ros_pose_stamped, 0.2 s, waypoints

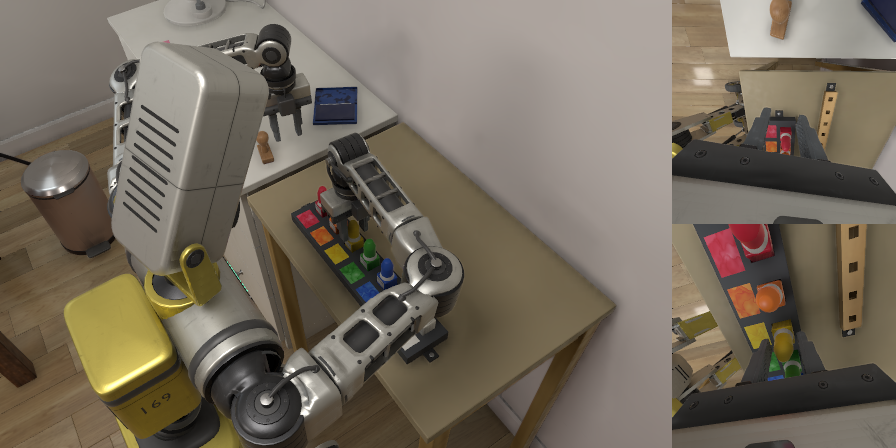R 394 108 74, 0 0 -100, 100 -4 0, 36. L 392 348 170, 0 0 -100, 97 -24 0, 37. Base. Camera 1 -517 962, 32 56 -76, 83 -55 -6
right_pose: {position: {x: 0.3939, y: 0.1078, z: 0.0737}, orientation: {x: 0.722, y: 0.692, z: 0.000, w: 0.002}}
right_gripper: {position: 0.0365}
left_pose: {position: {x: 0.3923, y: 0.3479, z: 0.1704}, orientation: {x: -0.786, y: -0.618, z: 0.002, w: 0.000}}
left_gripper: {position: 0.0366}
base: {forward: 0.0000, left: 0.0000, turn_left: 0.000}

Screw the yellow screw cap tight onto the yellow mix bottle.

right_pose: {position: {x: 0.3940, y: 0.1077, z: 0.0738}, orientation: {x: 0.568, y: 0.823, z: 0.000, w: 0.002}}
left_pose: {position: {x: 0.3922, y: 0.3479, z: 0.1704}, orientation: {x: -0.786, y: -0.618, z: 0.002, w: 0.000}}
